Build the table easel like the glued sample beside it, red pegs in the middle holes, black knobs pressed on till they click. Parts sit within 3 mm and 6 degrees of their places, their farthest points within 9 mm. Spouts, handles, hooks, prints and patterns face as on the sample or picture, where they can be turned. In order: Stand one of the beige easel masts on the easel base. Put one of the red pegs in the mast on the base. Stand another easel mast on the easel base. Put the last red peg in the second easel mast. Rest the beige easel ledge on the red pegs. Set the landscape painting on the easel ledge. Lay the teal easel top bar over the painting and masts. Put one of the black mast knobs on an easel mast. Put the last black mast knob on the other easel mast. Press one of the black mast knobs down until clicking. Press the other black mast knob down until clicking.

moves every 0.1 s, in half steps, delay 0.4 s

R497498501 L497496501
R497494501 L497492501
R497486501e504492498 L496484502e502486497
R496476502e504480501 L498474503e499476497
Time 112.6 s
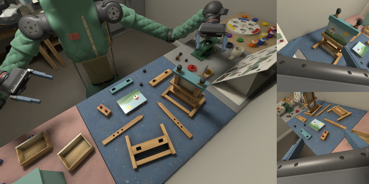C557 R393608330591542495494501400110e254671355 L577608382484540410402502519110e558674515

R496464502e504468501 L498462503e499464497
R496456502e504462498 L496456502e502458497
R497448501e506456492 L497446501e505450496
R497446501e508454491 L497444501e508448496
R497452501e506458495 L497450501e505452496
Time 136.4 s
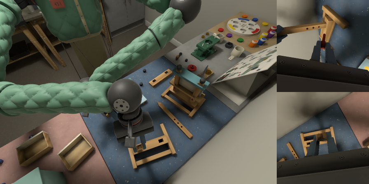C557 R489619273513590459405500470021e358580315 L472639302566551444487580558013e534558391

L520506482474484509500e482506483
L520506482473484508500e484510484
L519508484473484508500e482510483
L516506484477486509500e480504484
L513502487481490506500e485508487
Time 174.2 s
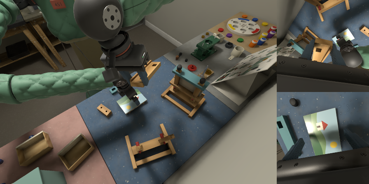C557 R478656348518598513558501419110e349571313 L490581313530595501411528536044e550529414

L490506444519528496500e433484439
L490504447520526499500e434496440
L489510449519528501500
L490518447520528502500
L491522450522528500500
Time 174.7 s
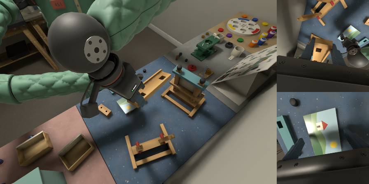C557 R478656348518598513558501419110e349571313 L488582297534594509425521563044e537522400

L490526452522528500500e424522438
L492532456522526503500e419514442
L491532460521526505500
L491532467519524504500
L494530477515520503500
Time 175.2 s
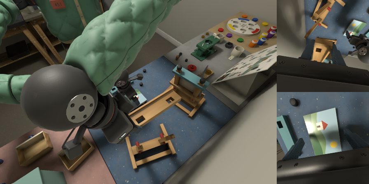C557 R478656348518598513558501419110e349571313 L486586282536591518445505583044e522523387

L497520486511514502500
L497514493509508501500
L498504499504504501500
L499498502
hold
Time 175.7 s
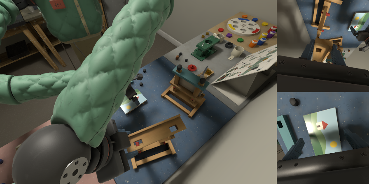C557 R478656348518597513558501419110e349571313 L484596271538589527466487593044e507528376

hold
hold
hold
R501498503
R502496504 L501496506
R502496504
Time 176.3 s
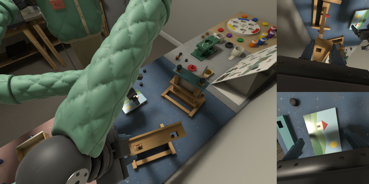C557 R478656348518597513558501419110e349571313 L484598270538588529470483594044e505530374

L502496504
hold
hold
R499502502 L501502503
R499508504 L502506504
R501518506e508516503 L502510504499502497500
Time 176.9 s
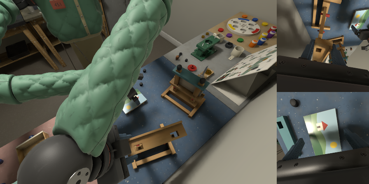C557 R478656348518597513558501419110e350571313 L485598270538588529470483594044e505530374

R502526504498500499500e508518503 L501514506
R502534504 L501518506
R504536505 L503522507
R502528504 L500526507
R502520504 L498534511
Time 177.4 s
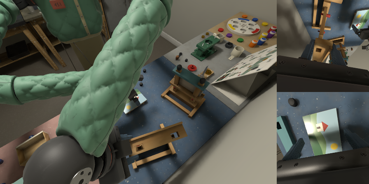C557 R479659348518597513558500419110e350572313 L485600270539588528470483594044e506530374

R501510503 L496546512
R501504503500500500460 L495558514
R501500503500500500460 L494570515
R499498504500500500460 L495572514
R498496503500500500460 L494576515
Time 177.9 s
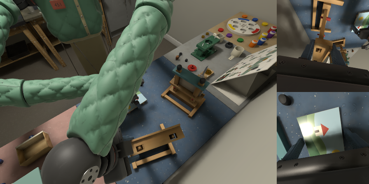C557 R479667349518597513558500419110e352576314 L485609272539588528470483594044e507534374

R499496502500500500490 L494572515
R499498502500500500490 L495564514
R499498502500500500490 L496554512500500500500
L498538511
L500524507
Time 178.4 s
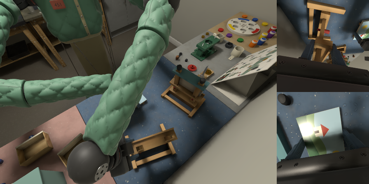C557 R479668349518597513558500419099e352577314 L484629275539588528470483594044e509544374

L499510504
L499506504e481520489
Le479514488
hold
hold
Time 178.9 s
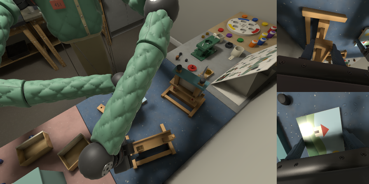C557 R479668349518597513558500419099e352577314 L483641277539588528470483594044e510551373

hold
L499498502500500500521
hold
hold
hold
R501494503 L498492503
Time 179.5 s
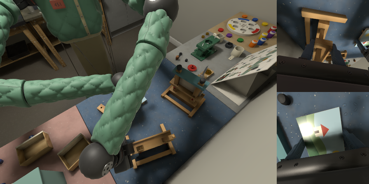C557 R479668349518597513558500419099e352577314 L483642277539587528470483594044e509551373

R501486503 L494486501
R499474502 L489476498
R499464502498500499500 L485464494
R500452500491500499500 L481448499497500501500
R499442497484500499500 L478430511496502502500
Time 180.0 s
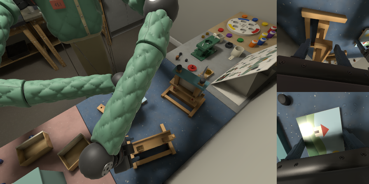C557 R480667349518597513558500419099e352577314 L483642277539587528470483594065e509551373

R503438495477502499500 L477420526494502505500
R507442493472502498500 L481420538491502506500
R513442487470500498500e529446503 L488422550492502509471
R518440478466500496500e533442505 L490422556495500511500
R519440472465502495500 L497426561497498515500
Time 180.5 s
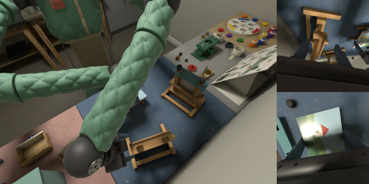C557 R480656348519598505558492419099e352569313 L478628278539589526471485595065e510544374

R519442469467500495500 L501432566499498519500
R520446468469500496500 L511438566501496520500
R523442460467500495500 L522438564503494524500
R524442458467500492500 L532442556504494527500
R521444459470498491500 L540444544505494528500
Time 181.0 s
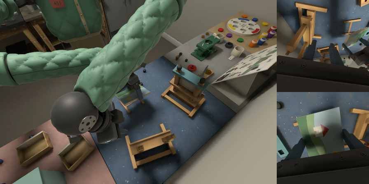C557 R484640342523594475556466424099e358552314 L476608292529594520473488596036e524531386

R518446459470498491500e513466509 L541446526510492528500
R516442453468498490500 L542442507510492531500e520518521
R515442454468496490500 L536448493510494528500
R511444456469496488500 L526452486509494523500
R507446458470496487500 L516466487506494519500
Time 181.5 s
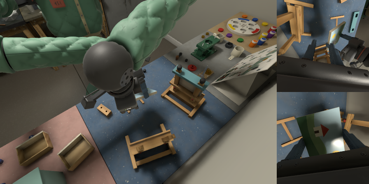C557 R491626331529581449554442439099e363541316 L484592306505597523473479594036e542528403

R504444459470496487500 L508476491504498512500
R503446461470496487500 L502484497
R500454468474496489500 L497492501
R496462478480496491500 L498496503500498500500
R496474485487498494500
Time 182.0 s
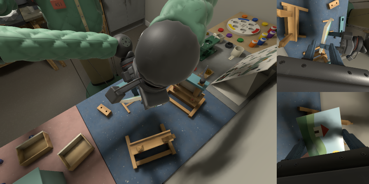C557 R495611318539559429548422460099e364531318 L493581304481594530474466590036e546531407

R497484491492498497500 L497498501500500500500
hold
R497496501498500499500
hold
hold
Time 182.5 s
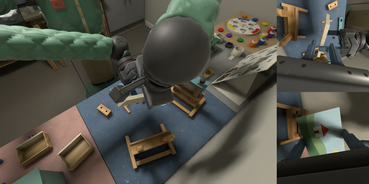C557 R495601311545542421542412478099e361527318 L494580304480593530474465590036e546531408

hold
L496496502
R493496503 L494496501
L494496501
hold
L496496502
hold
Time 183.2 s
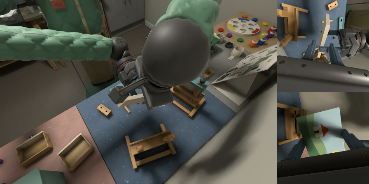C557 R495601311545541421542412479099e361527318 L493580303480593530474465590036e546531407

hold
L495500504
L494506505
L493516510
L491524513498500499500
L489530516
L487532515
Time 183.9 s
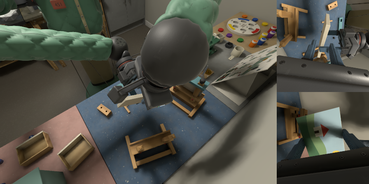C557 R495601311545541421542412479099e360527318 L493580304480593530474465590036e546531407

L489526512
L493516507e492508487
L494508505e490504486
L495502504e492512487
hold
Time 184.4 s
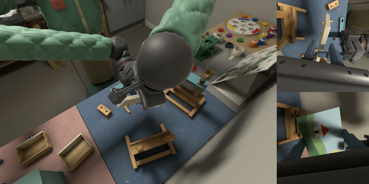C557 R495601311545541421542412479099e360527318 L491588307480593530474466590036e548535409

hold
L499498502501500498464
hold
L496496502
hold
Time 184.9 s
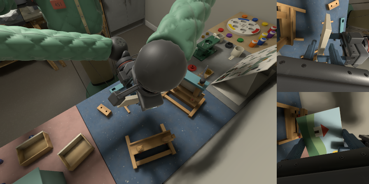C557 R495601311545541421542412479099e360527318 L490591308480593530474466590036e549535410

hold
hold
R497498501500500500511
hold
hold
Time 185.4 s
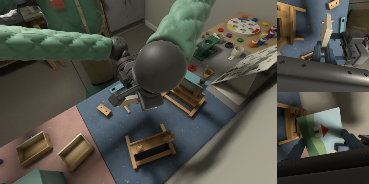C557 R495601311545540421542412479099e360527318 L490591308481593530474466590011e549535409

hold
R495494507e509504501 L498500496497500498500
R492490512 L501504488496500495500
R486486524501500498500 L503514475494502488500
R475484536503500499500 L505530457491502482500
R467490548508500498500 L506540441490504476500
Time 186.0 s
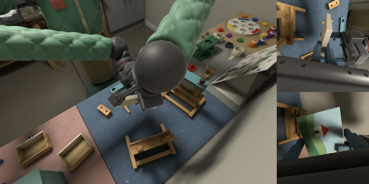C557 R495601311545541421542412479110e360527318 L490591308481593530474466590011e549535409

R460500558515500496500e478510492 L513548429490504472500
R455514566523498494500e471524490 L512550426494504469500
R455526569529498493500e463538484 L513544436499504473500
R456538571535498492500e455548481 L511536449501504477500
R461542568533496491500e458556483 L507522468501502484500
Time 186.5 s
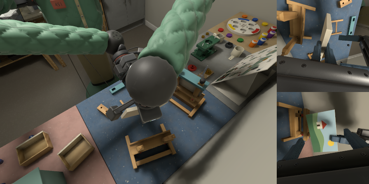C557 R490599318546543422542412476110e358525318 L493598298493597524471475593011e543535403

R463548567531496490460e458564483 L503510485501502491500
R465552565532496488460e457570485
R466556559534496489460
R468560553533494491473
R469562544531492490500 L497498501
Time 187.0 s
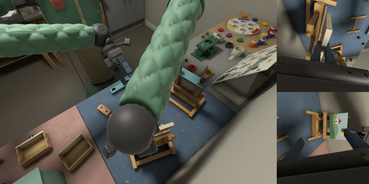C557 R479607336551559437537419454110e348533314 L496610282516596523470482594011e529537389

R468562536532490488500e432574497
R467560531534490489500
R467554526534490489500
R470550523532488488500
R468548519531486490500e426542509
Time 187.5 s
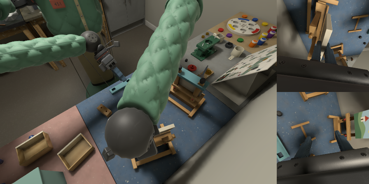C557 R470623352560569459532433433065e335552311 L496610282517596523470482594011e528536388

R469544517531486490500e434528511
R470540516531486490500e440516510
R469536513530486492500
R470532511529486493500
R471530514529484493500
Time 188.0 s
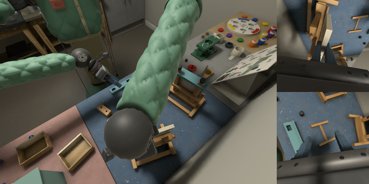C557 R461639358569571488534453418065e314568312 L496610281517596523470482594011e528537388

R473530515530484492500
R473526515529484493500
R477520513523486494500
R479516505521490495500e629340492
R478518507521488495500e635362498
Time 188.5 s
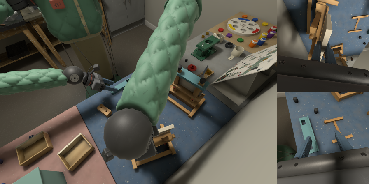C557 R453649361574564518542474413065e301568314 L496610281517596523470482594011e528537388

R476518510522486496500e617414503
R478516511521486498500e577466502
R482510509516490499500e542498499
R488506506508494498500e521508498
Re514506497
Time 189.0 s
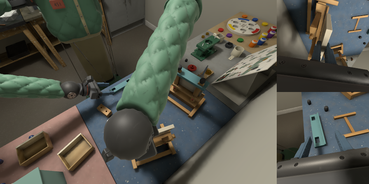C557 R446655363575552540552491415065e318539313 L496610281517596523470482594011e528537388

hold
hold
hold
hold
R503498502 L501498503
